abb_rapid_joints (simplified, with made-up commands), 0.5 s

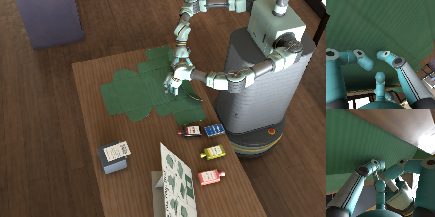R joints 76 34 -78 99 -119 70 129, 556 -32 48, 24 54 -81, -16 84 52, 11, tips 0 2 145, 16 10 108, -16 9 108. L joints 88 19 -99 67 -97 66 10, 643 28 18, 18 -40 -90, 93 -22 28, 10, tips 0 -1 146, 17 -10 108, -16 -10 108. Torso joints 247. Base. Camera 1092 1307 1586, -19 -58 -80, -95 30 1
T_ROB_R: MoveAbsJ [75.6,33.7,-78.3,99.2,-118.6,69.5,129.2], v10, fine, tool0;
T_ROB_R: g_MoveTo 10.5;
T_ROB_R: Set_thumb [0.0,1.9,145.2];
T_ROB_R: Set_index [16.1,9.9,108.4];
T_ROB_R: Set_middle [-16.5,9.4,108.0];
T_ROB_L: MoveAbsJ [87.9,18.8,-98.6,66.7,-96.9,66.1,9.9], v10, fine, tool0;
T_ROB_L: g_MoveTo 9.9;
T_ROB_L: Set_thumb [0.0,-0.6,146.4];
T_ROB_L: Set_index [16.6,-9.7,108.2];
T_ROB_L: Set_middle [-16.4,-9.7,108.2];
Set_torso [246.5];
Set_base [0.0,0.0,0.0];

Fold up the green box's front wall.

T_ROB_R: MoveAbsJ [84.8,33.0,-84.3,117.8,-134.2,84.7,148.5], v150, fine, tool0;
T_ROB_R: g_MoveTo 32.6;
T_ROB_R: Set_thumb [0.0,-35.4,157.3];
T_ROB_R: Set_index [16.2,10.0,108.3];
T_ROB_R: Set_middle [-16.6,9.4,107.9];
T_ROB_L: MoveAbsJ [87.3,18.8,-99.1,67.1,-97.0,66.4,10.3], v20, fine, tool0;
T_ROB_L: g_MoveTo 15.8;
T_ROB_L: Set_thumb [0.0,-9.3,141.8];
T_ROB_L: Set_index [16.1,-9.3,108.4];
T_ROB_L: Set_middle [-16.2,-9.4,108.9];
Set_base [0.4,0.0,0.0];
